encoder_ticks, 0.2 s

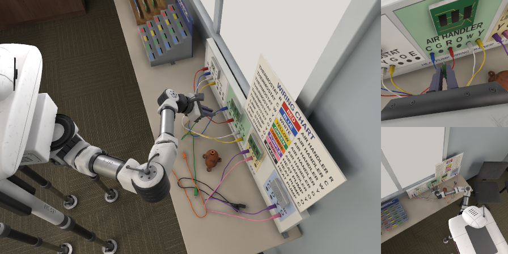R joints 39 105 -97 126 -134 73 94, 773 171 916, 77 8 -63, 11 -99 1, 11. Torso joints 568. Base. Camera 609 -462 1850, 6 52 -85, 99 -12 0
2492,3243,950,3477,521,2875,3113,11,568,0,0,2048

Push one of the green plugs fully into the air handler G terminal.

2494,3215,909,3422,476,2778,3058,0,569,0,0,2048
